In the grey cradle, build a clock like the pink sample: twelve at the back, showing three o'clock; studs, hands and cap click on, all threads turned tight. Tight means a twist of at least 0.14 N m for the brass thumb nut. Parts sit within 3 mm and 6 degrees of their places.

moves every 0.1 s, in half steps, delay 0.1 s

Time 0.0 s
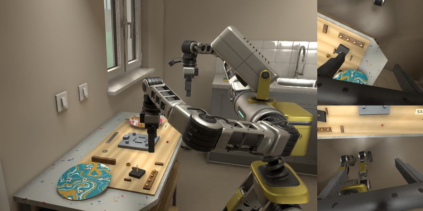C518 R536582555500600500504500600110e592537599 L497607463500600500496500400110e530567401

hold
B500500498
B500500493
B500500486
B500500480
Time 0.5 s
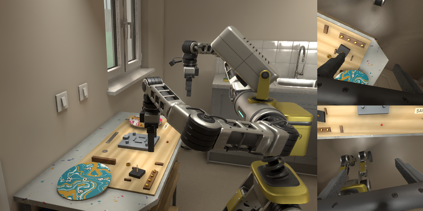C518 R537582556500600500506500600110e593537599 L496607465500600500495500400110e529567402

B500500473
B500500466
R501500502 L501500502 B500500460
B500500454
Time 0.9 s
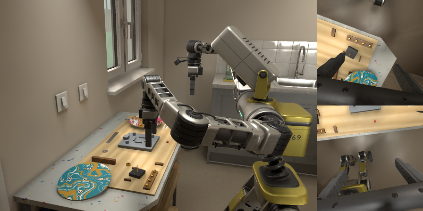C518 R544582562500600500515500599110e602537600 L495607475500600500485500401110e523567409

B500500449
B500500443
R502500499 B500500438
L501500502 B500500434
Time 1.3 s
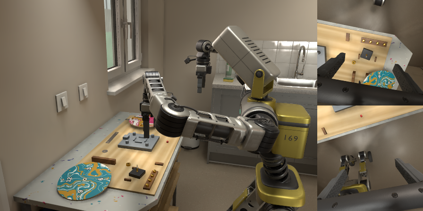C518 R557582572500600500531500595110e620537600 L495607495500600500469500405110e512567424

B500500431
B500500427
B500500424
B500500421
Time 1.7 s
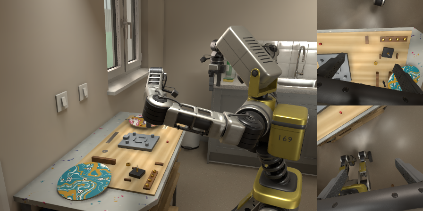C518 R577582582500600500551500586110e644537596 L499607520500600500449500414110e501567446

B500500419
B500500418
B500500418
B500500418
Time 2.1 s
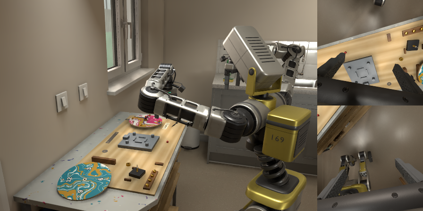C518 R602582587500600500571500571110e670537584 L511607547500600500430500429110e494567475

B500500418
B500500418
B500500420
B500500422
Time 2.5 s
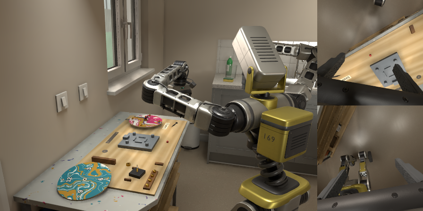C518 R627582586500600500586500551110e693537566 L529607570500600500414500449110e495567505

B500500425
B500500428
B500500431
B500500435
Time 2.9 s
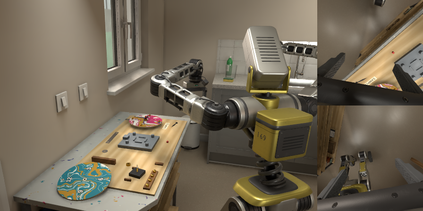C518 R650582580500600500596500530110e709537545 L551607586500600500405500470110e502567531

B500500440
B500500446
B500500451
L498500501 B500500456
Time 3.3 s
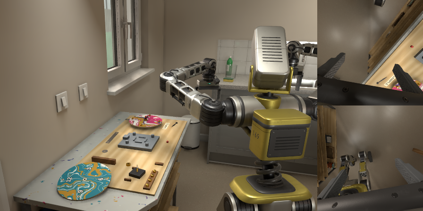C518 R666582571500600500599500512110e718537525 L569607595500600500401500488110e512567551

B500500462
B500500469
B500500475
B500500482
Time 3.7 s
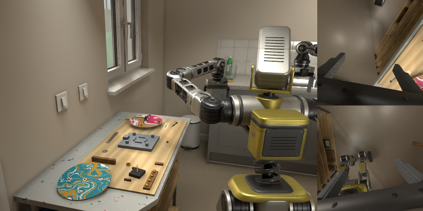C518 R675582565500600500600500501110e722537512 L581607599500600500400500499110e521567562

R499500502 L498500499 B500500489
hold
B502500504
B506500513
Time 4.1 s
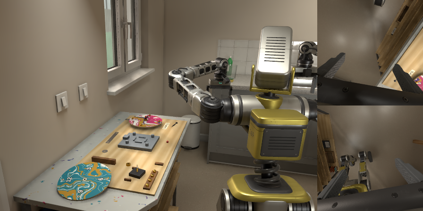C518 R677582563500600500600500498110e723537508 L584607600500600500400500501110e523567565

B510500524
R499500502 B515500534
L498500501 B519501543
B523501552
